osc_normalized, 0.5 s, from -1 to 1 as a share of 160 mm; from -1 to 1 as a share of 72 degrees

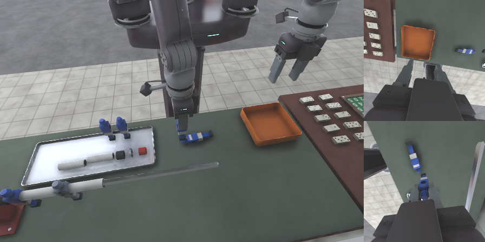R 393 -79 958, 1 1 -100, 100 1 1, 24. L 350 235 1054, 1 0 -100, 0 -100 0, 56. Base. Camera 733 -126 1390, -62 9 -78, 16 99 -2

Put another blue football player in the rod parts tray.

[-0.388, -0.649, -0.040, -0.001, -0.003, 0.007, 0.60, 0.000, -0.002, 0.000, 0.000, 0.000, 0.000, -0.19, 0.000, 0.000, 0.000]
